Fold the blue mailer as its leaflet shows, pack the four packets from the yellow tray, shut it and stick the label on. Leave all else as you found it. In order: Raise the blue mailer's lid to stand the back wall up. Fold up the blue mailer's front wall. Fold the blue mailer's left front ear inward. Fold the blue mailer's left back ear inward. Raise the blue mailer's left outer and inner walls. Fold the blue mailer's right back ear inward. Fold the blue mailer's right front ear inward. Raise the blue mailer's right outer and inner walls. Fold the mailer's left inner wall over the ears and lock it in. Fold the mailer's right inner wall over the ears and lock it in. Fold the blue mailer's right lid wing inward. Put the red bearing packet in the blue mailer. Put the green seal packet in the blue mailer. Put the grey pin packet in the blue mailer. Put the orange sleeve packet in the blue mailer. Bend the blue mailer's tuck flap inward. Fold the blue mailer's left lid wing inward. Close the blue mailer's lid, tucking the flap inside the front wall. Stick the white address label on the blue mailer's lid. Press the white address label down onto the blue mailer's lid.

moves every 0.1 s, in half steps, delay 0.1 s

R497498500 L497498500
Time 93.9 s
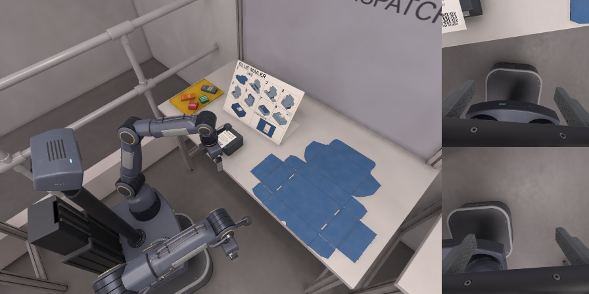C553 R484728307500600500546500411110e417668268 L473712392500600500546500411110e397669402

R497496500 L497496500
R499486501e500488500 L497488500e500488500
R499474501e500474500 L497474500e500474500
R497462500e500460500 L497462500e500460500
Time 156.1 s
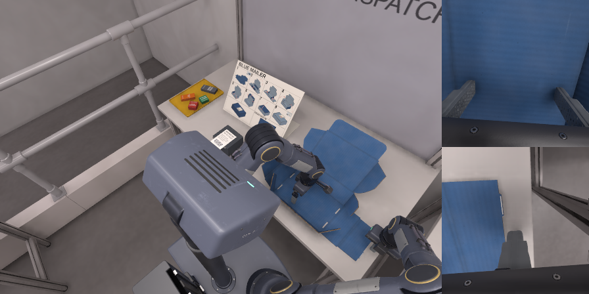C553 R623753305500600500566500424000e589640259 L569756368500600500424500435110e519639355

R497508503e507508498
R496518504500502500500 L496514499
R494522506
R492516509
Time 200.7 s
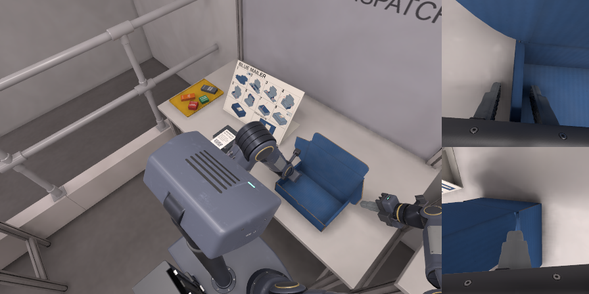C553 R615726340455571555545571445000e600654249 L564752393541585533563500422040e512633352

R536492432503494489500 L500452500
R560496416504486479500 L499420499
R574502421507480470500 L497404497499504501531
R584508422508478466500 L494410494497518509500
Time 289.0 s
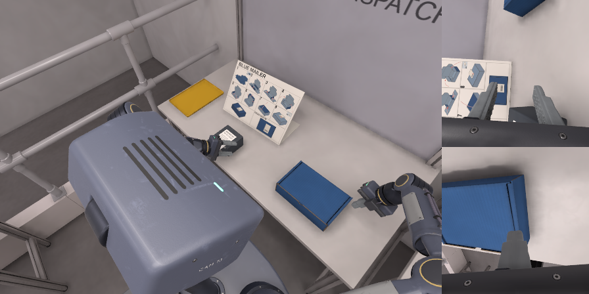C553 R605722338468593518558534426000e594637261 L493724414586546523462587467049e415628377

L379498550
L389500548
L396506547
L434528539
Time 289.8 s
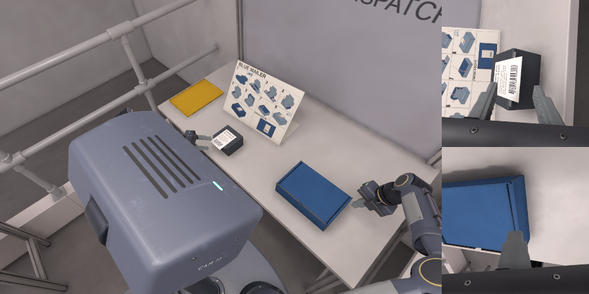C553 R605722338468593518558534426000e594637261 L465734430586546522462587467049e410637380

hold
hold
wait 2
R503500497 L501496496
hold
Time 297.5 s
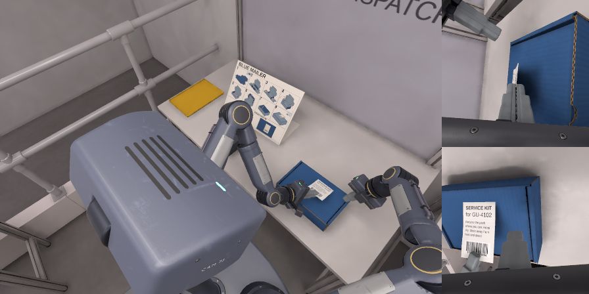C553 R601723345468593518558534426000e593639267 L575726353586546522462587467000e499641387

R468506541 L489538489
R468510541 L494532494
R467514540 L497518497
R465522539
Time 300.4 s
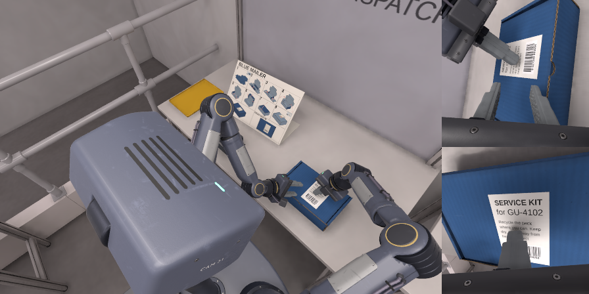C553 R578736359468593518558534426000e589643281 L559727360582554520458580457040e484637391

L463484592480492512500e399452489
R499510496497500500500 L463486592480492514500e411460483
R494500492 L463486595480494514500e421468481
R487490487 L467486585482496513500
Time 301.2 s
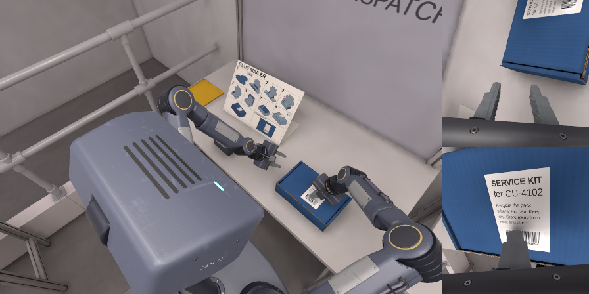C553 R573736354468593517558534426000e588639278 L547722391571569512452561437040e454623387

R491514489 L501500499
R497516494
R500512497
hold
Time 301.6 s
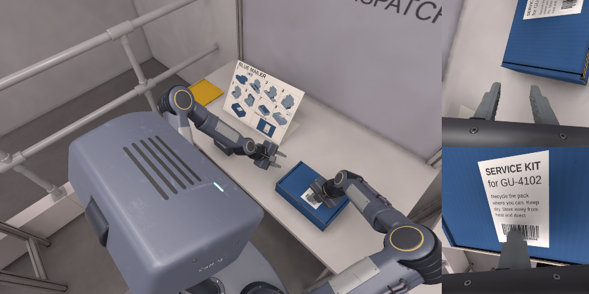C553 R571737353468593518558534426000e588638278 L547722391571569512452561437040e454623387

hold
hold
hold
L501500496
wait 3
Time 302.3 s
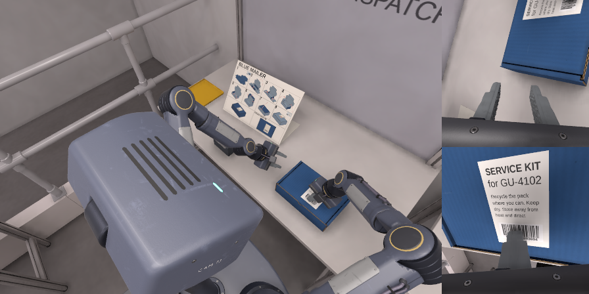C553 R571738353468593517558534426000e589638278 L548723391571569512452561437040e454623388

R500482497
R501456496500500500540
R513442487
R529446473
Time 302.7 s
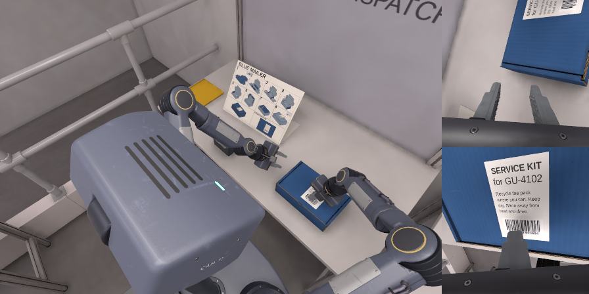C553 R571732352468593517558534426000e588636276 L548723391571569512452561437040e454623387

R554460453
R574470438e520494439
R585478429
R585480429
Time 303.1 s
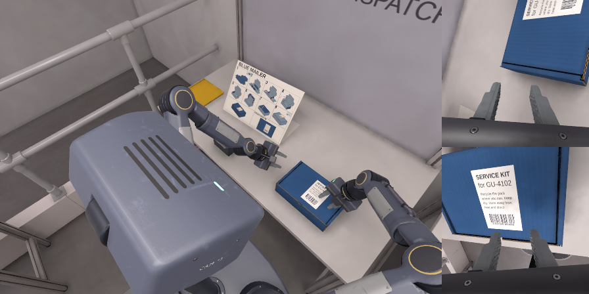C553 R583725342468593518558534426040e589631266 L548723391571569512452561437040e454623387

R584478428
R578480434
R547488457
R520494483
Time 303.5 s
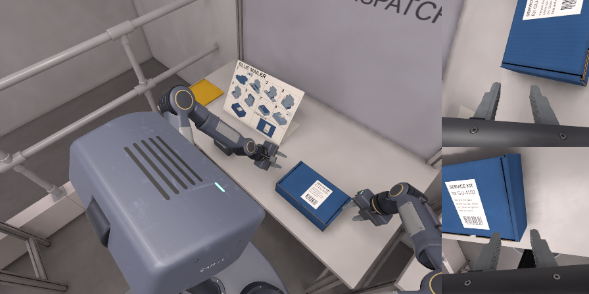C553 R600721329468593518558534426040e592631254 L548723391571569512452561437040e454623387

R500498497
R497500500
hold
hold
hold
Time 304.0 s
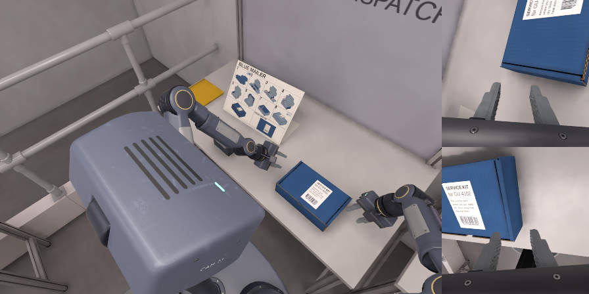C553 R601720328468593517558534426040e592631253 L548723391571569512452561437040e454623387

R497500500
hold
hold
hold
hold
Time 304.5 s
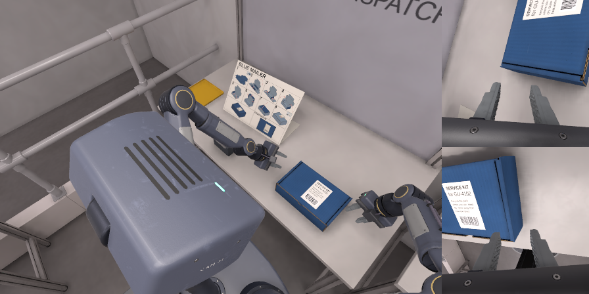C553 R601721328468593517558534426040e592631253 L548723391571569512452561437040e454623387

hold
hold
hold
hold
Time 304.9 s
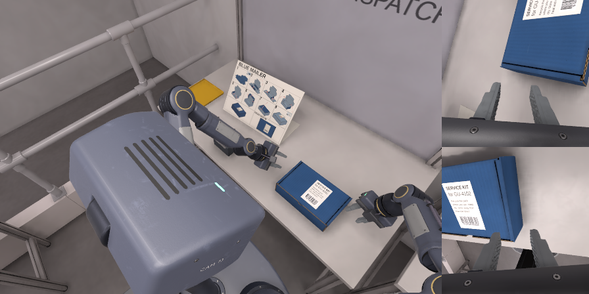C553 R601721328468593517558534426040e592631253 L548723391571569512452561437040e454623387

hold
hold
hold
hold
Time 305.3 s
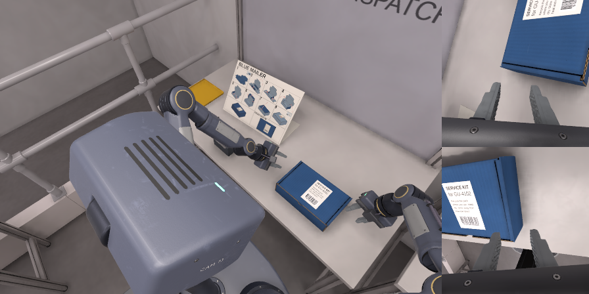C553 R601721328468593517558534426040e592631253 L548723391571569512452561437040e454623387

done
